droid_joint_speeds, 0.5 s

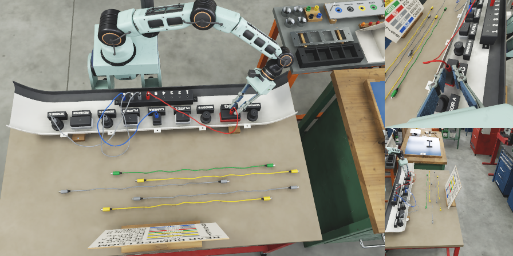R joints -85 66 -19 52 -16 93 136, 292 482 82, 38 -60 -71, -86 -50 -4, 22. Torso joints 387. Base. Camera 964 183 1397, -41 7 -91, 8 100 5

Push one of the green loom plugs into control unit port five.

[0.14, -0.18, 0.07, -0.23, 0.18, 0.15, -0.05, 0.81, 0.000, 0.000, 0.000, 0.000]
